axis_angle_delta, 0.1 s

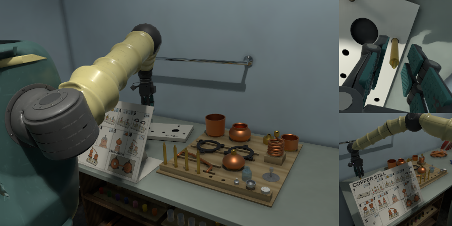R 873 252 869, 0 0 -100, 95 32 0, 30. Camera -267 -781 1397, 74 58 -34, 60 -80 -6

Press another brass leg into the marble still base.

position: -0.3 -0.4 3.3; rotation: 0.04 1.00 0.07 0.1; gripper: 3.6
